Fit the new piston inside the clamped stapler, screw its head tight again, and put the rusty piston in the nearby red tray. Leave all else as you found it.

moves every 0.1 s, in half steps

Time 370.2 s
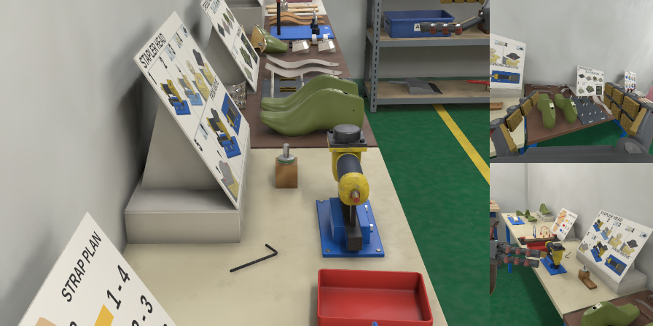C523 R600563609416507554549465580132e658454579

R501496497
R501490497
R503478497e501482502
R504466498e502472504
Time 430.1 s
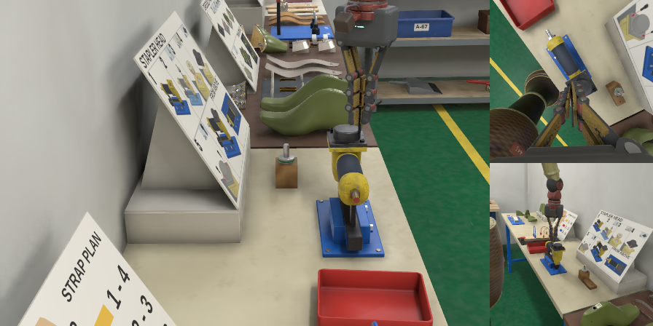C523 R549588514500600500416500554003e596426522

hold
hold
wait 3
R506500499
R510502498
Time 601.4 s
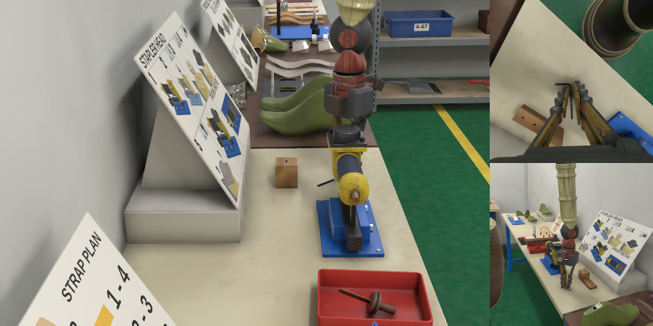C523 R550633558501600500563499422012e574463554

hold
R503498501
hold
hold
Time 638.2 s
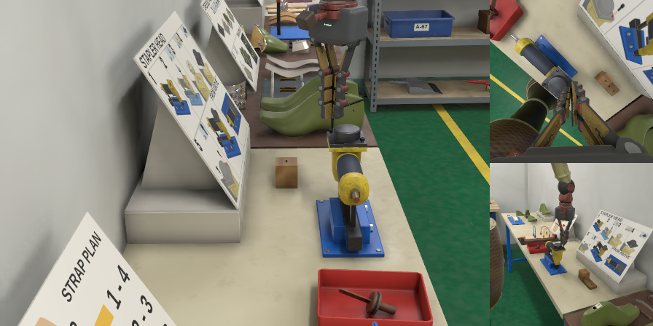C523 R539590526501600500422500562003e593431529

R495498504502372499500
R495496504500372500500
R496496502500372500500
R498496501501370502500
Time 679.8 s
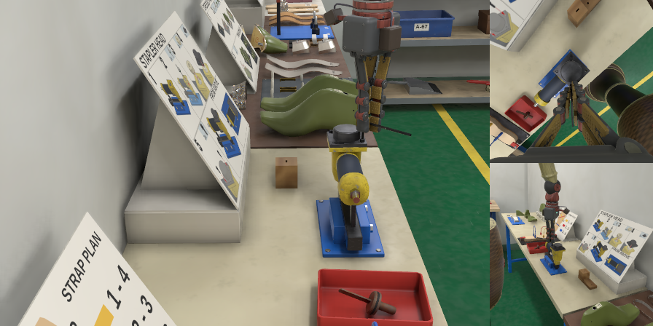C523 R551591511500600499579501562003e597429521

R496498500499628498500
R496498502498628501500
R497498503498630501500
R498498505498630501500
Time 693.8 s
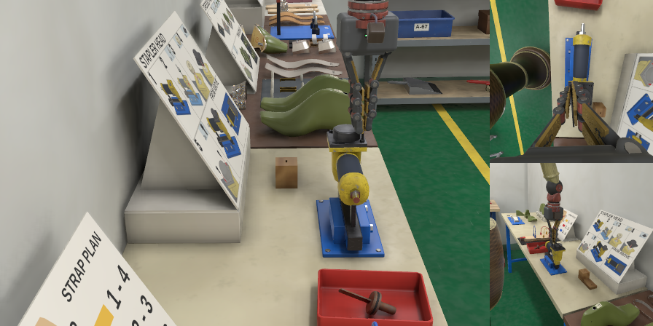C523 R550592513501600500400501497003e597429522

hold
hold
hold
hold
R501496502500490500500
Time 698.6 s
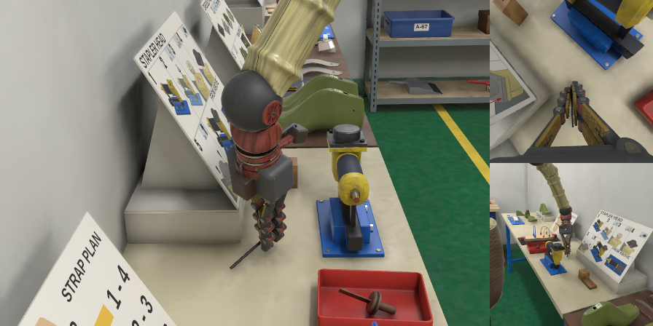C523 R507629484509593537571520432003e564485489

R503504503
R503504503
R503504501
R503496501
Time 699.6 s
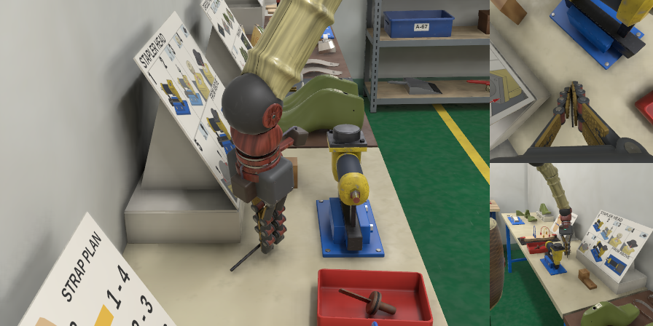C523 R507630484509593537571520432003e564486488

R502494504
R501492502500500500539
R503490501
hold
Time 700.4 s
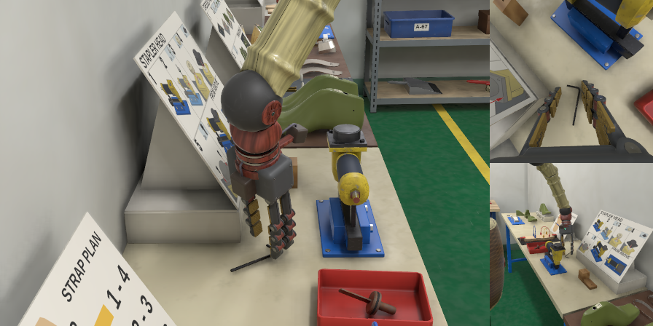C523 R507629484509593537571520432045e564485489

R502472495
R502444486
R501418478
R503412477
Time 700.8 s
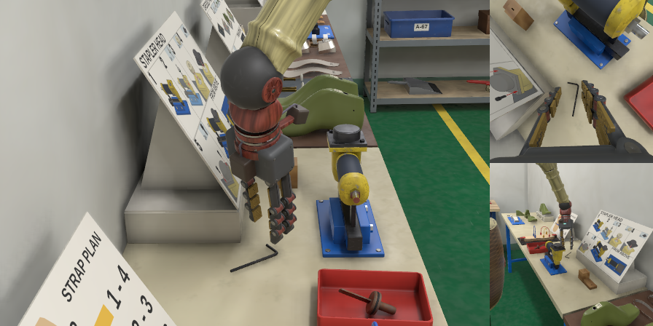C523 R507618481509593537571520432045e566479488

R504410476500496500500
R507416477500488500540
R516428482503472501540
R525436487503456501540
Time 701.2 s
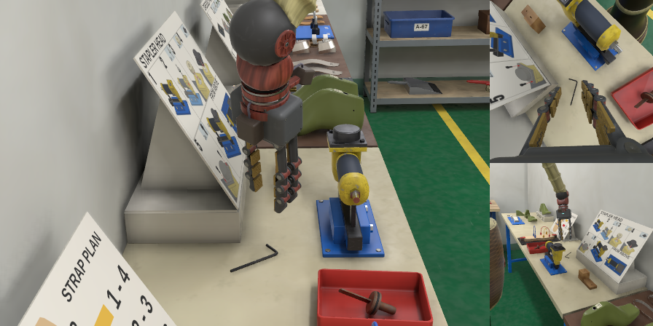C523 R509603477503593538579521442045e572466487

R534444489503442503540
R540450491503434503540
R542454492503430503537
R542454490503430503500
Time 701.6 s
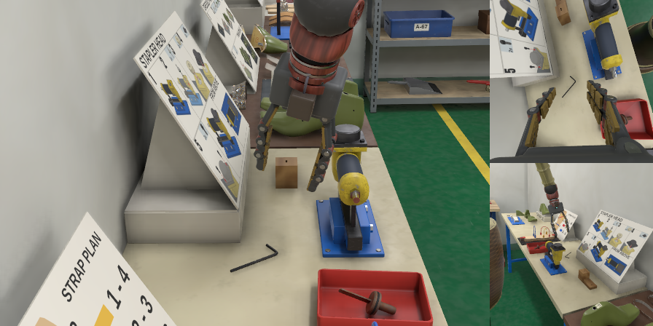C523 R516594474484592536596524483074e583451486

R540454491504430505500
R540456491504430505500
R542454490502430504500
R542454490502430504500
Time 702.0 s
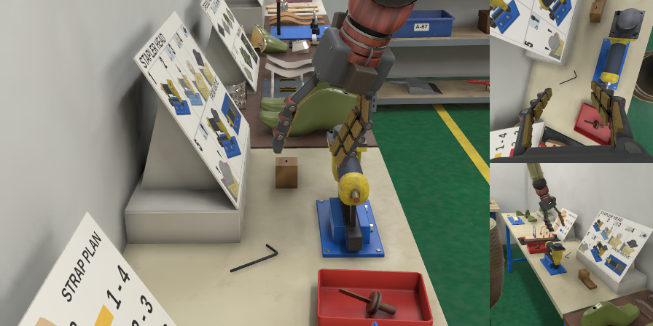C523 R524585472465590525591526531089e596438489

R542454490500430504500
R543454489500432504500
R542454490500432504500
R541458493500434504500
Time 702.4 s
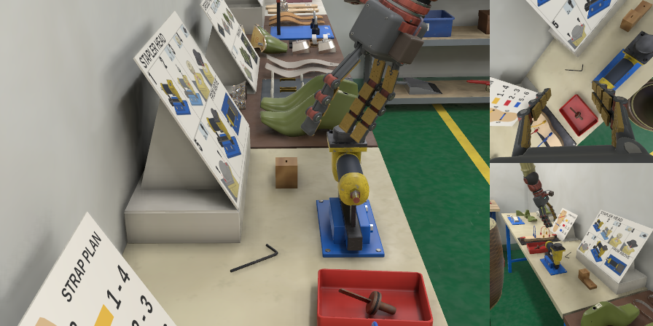C523 R532577470455589506566529570090e609428497

R534466493499444503500
R526472495501460502500
R514484498500480500500
R506494499500492500500
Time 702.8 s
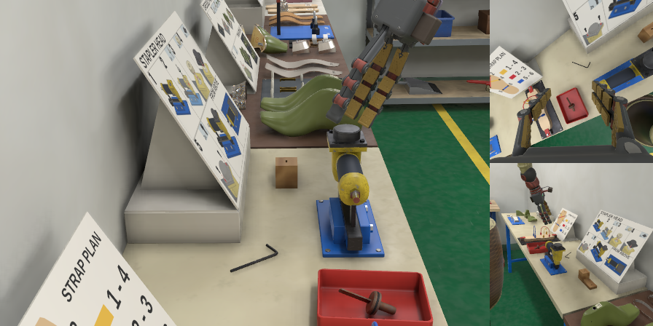C523 R536573469454588494546530583090e616424504

hold
hold
hold
hold
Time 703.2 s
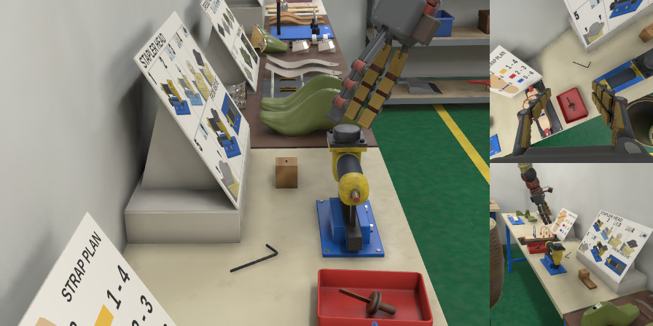C523 R536573469454588494546530584090e616424504

hold
R502496504
hold
hold
hold
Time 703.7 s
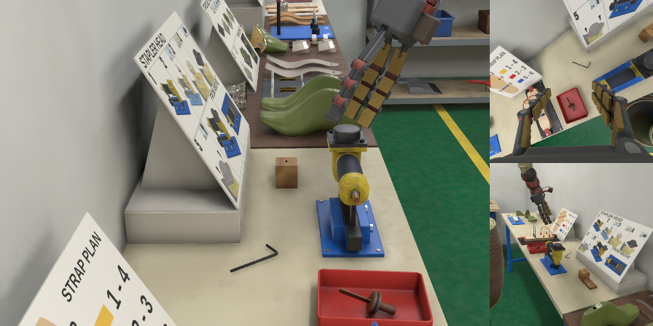C523 R536573469454588494546530584090e616424504

hold
hold
hold
hold
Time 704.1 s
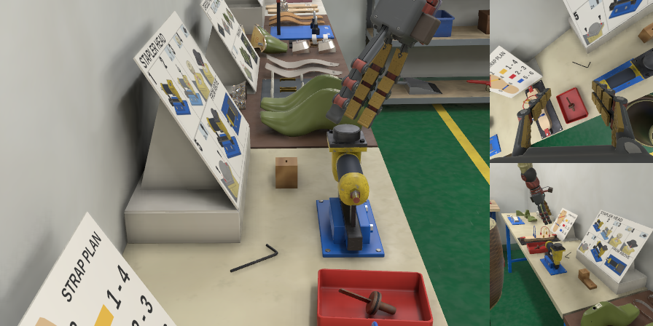C523 R536573469454588494546530584090e616424504

hold
hold
hold
hold
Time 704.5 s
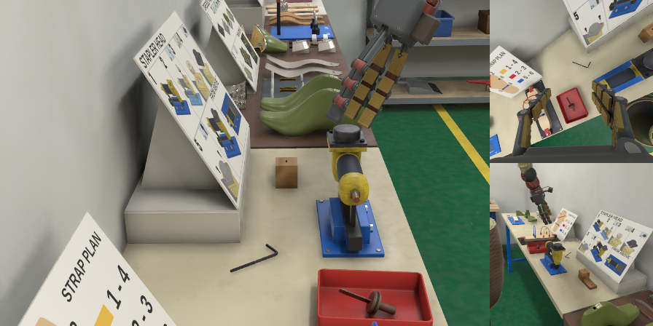C523 R536573469454588494546530584090e616424504

done
